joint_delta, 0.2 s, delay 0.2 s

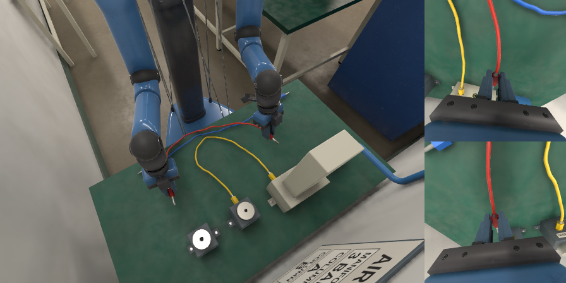R joints 18 3 108 2 -96 -8, 483 -336 81, 25 -5 -97, 16 99 0, 17. L joints -25 5 105 -9 -98 33, 481 63 82, 26 5 -97, -16 99 1, 17. Torso joints 675. Base. Camera 719 -290 767, -41 21 -89, 51 86 -3

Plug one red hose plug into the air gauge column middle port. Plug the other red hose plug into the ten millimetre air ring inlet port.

R449583355512562455483 L507601325527590420483 B500500500
